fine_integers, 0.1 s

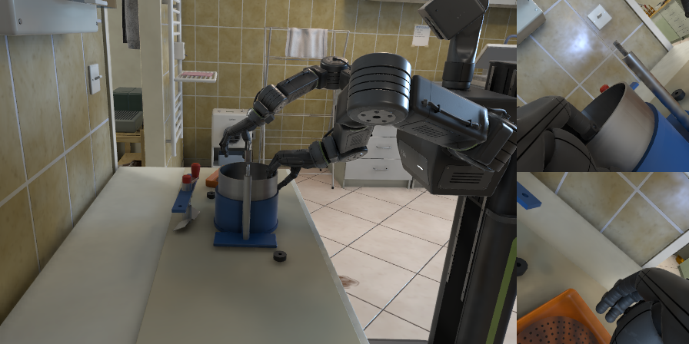R 576 -240 907, 5 3 -100, 100 0 5, 42, tips 13 12 105, 18 67 105, 3 66 105, -11 67 102, -23 69 92. L 470 43 924, 44 -7 -90, -88 15 -44, 3, tips 13 -25 105, 17 -42 105, 3 -40 104, -11 -43 102, -23 -55 92. Base. Camera 538 997 1275, -3 -95 -32, -100 1 4
57594,-23955,90681,22107,22115,952,4182,1272,1211,10460,1788,6664,10495,298,6643,10522,-1085,6721,10200,-2272,6865,9195,47037,4263,92359,-18059,21414,-4964,304,1256,-2541,10451,1747,-4175,10462,298,-4034,10393,-1067,-4306,10248,-2343,-5505,9172,0,0,0

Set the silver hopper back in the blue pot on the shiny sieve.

60633,-19077,91696,22125,22142,698,4392,1282,1082,10456,1785,6751,10491,302,6726,10517,-1082,6812,10199,-2261,6934,9186,47076,4309,92503,-18037,21394,-4993,699,1255,-2395,10451,1781,-4395,10463,297,-4389,10396,-1067,-4660,10249,-2344,-5860,9172,-9,-1,-3
